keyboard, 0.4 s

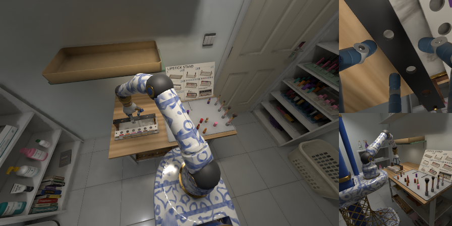R -261 685 468, 0 100 0, -75 0 -66, 59, tips 0 -36 146, 36 20 147, -31 17 147. Base. Head -11 54. Camera 770, 0 80 59, 100 0 0

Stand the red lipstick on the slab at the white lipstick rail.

> d15 r23 s3 z3 thumb 0 -1 1 middle -1 1 -1
